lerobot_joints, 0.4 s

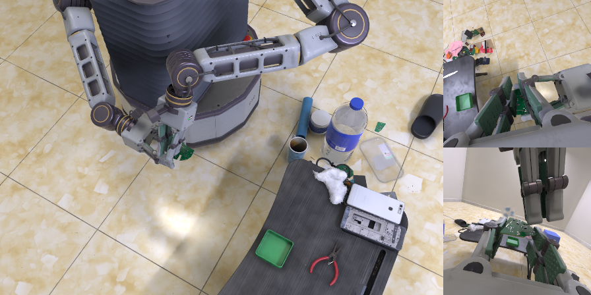R joints 30 0 -62 58 136 -41 65, 481 291 491, 1 100 1, 100 -1 1, 51. L joints 6 60 -25 127 38 -75 45, 504 297 548, 45 -1 -89, -1 -100 1, 14. Torso joints 48. Camera 903 705 1500, -43 -26 -86, -50 86 -2
{"right_j1.pos": 29.8, "right_j2.pos": -0.3, "right_j3.pos": -62.2, "right_j4.pos": 58.0, "right_j5.pos": 136.1, "right_j6.pos": -40.6, "right_j7.pos": 65.1, "right_grip.pos": 45, "left_j1.pos": 6.2, "left_j2.pos": 60.2, "left_j3.pos": -24.7, "left_j4.pos": 127.0, "left_j5.pos": 37.6, "left_j6.pos": -75.1, "left_j7.pos": 45.1, "left_grip.pos": 13, "t1.pos": 47.7}

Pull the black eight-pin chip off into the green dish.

{"right_j1.pos": 29.8, "right_j2.pos": -0.3, "right_j3.pos": -62.2, "right_j4.pos": 58.0, "right_j5.pos": 136.1, "right_j6.pos": -40.6, "right_j7.pos": 65.1, "right_grip.pos": 36, "left_j1.pos": 5.5, "left_j2.pos": 59.9, "left_j3.pos": -25.0, "left_j4.pos": 126.2, "left_j5.pos": 37.4, "left_j6.pos": -73.9, "left_j7.pos": 44.9, "left_grip.pos": 13, "t1.pos": 47.7}
